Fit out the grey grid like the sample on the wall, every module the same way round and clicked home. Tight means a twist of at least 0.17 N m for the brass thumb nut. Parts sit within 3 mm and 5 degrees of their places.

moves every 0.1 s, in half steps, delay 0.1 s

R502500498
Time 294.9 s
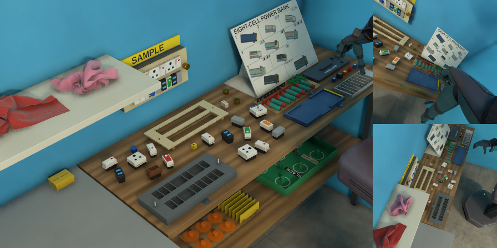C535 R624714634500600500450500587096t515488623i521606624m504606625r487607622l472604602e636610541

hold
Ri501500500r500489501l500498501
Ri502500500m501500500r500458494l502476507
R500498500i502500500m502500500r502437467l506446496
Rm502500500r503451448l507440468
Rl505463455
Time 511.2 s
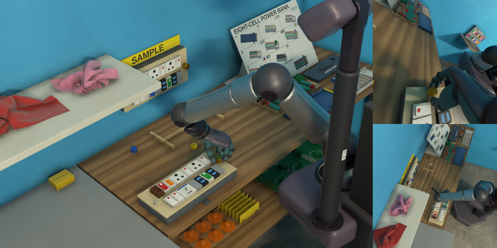C535 R511772589500600500597500523024t507528624i525564625m508570625r490543557l478541552e546672540

Rt508498501i499501500r500500504
R500492502t509498501r500500504
R500488502500494500500t510497501i500499500l501500502
R500486504500460500500t510497501r500500502
R500488502500422500500r500500502l500500502
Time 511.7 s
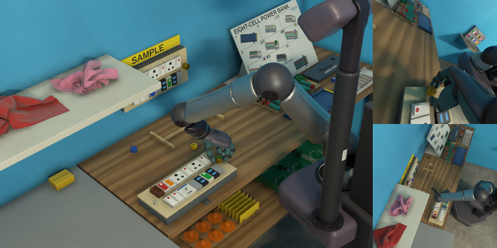C535 R511771589500600500597500524026t514527624i524567625m507568625r490541564l478539557e546671539

R502492498500392502500t498500500l500500502
R502494498502382502500t496501500r500499501
R502498498502380500500t496501500
R502498498502378500500
R502498498500378500500
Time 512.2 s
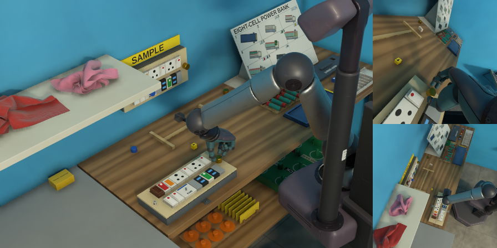C535 R511770589500600500555500583027t516526624i524567625m507568625r490540566l478539560e560662537

R502500498500384500500
R504504498500420500500
R502510498500460502500
R502510500500488502500
R502510500t500505500i500495500m499495500
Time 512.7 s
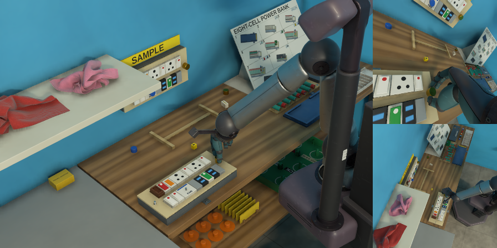C535 R511771589500600500487500599027t515526624i524567625m507568625r490540566l479539560e575656541

hold
Rt500505500i500495500m500495500
R502500502t500501500i500499500m500499500
Rt501514496i499493498m500494497r500500499l500500499
Rt503527489i498487495m499487494r500500497l501500497
R502500500500506500500t504536483i497483493m499483492
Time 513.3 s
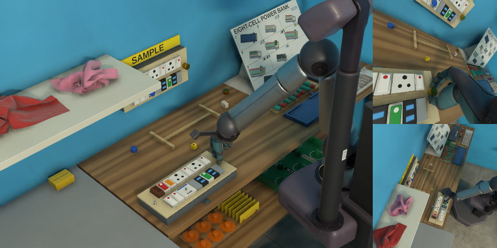C535 R511772589500600500486500599019t515529625i524563625m506564625r490540566l478539559e574656541

R502500500500536500500t503531486i497485494m499486493r500500497l501501497
R502500502500570500500t503533485i497484494m500484493r500500497
R502500502500594500500r500500497l500500498
R504500502500604500500t507533485r500500497l500500498
R506500500500606498500i497487495m498483492r500500497l500500498
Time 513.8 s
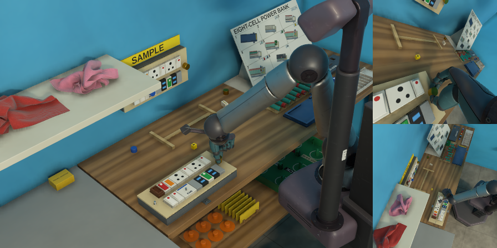C535 R510772589499600500518500598015t510532624i524560625m507564625r490540561l479540555e567659538

R506500500500600498500t514533485l500501498
R508500498498572498500t517533485m498481491r500501498l500501498
hold
Rt519532485i497486494m501484492l500501499
Rt520532485i496484493m501485493r499501499l500501499
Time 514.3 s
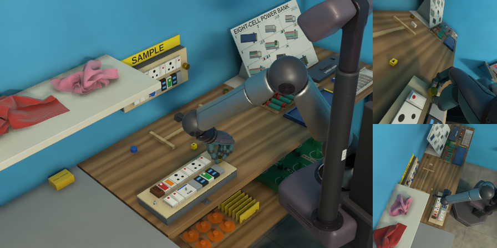C535 R510772589500600500572500569013t506534622i524560625m504562624r491541557l478541552e555665537

hold
Rt515525490i497488495m500489495
Rt505509498i499495499m500496499r501500500
Rt500499500i501501500m500501500
Rt500497500i500503500m500503500
Rt501496500i500504500m500504500l500500501
Rm500503500
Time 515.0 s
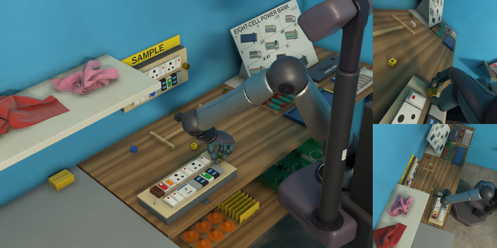C535 R511772589500600500573500569018t506531623i525563625m505564624r491541557l478542551e554666537

Rm500501500
R502496500m500498500
R502490500t503490501i500506500m500504500r499499502l501499502
R502470504500498500500t507488501i499507500m501506500r500497503l500499502
R503452516500492500500t509488501m501506500r499499506l501498505
R509454556500470502500t507494501r500500504l500498504
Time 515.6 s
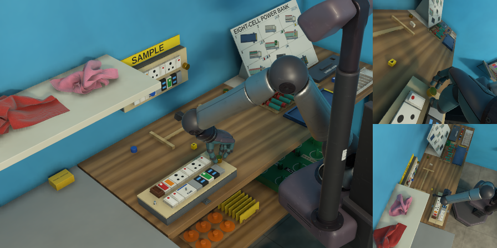C535 R511771589500600500573500569027t508526623i525569625m505568624r490541558l478541553e555665537

R517472601500448500500t502500501m501502501r500500503l500500503
R521490635500432500500t500503501r500500502l500500502
R522500647502428500500r500500502
R522504651502432500500
R520506651502442502500r500500502l500499501
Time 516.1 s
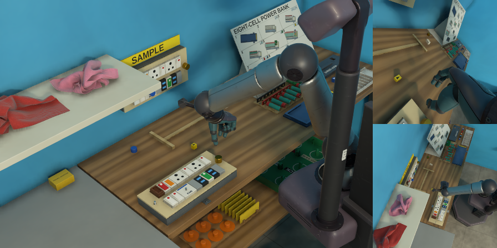C535 R513765610500600499543501590038t515520625i524572625m506573625r490539564l478540558e563660544

R516506651502454502500r500501501
R514506653502464502500r500501501
R512506654502474500500
R512506656502482500500
R514506653502486502500
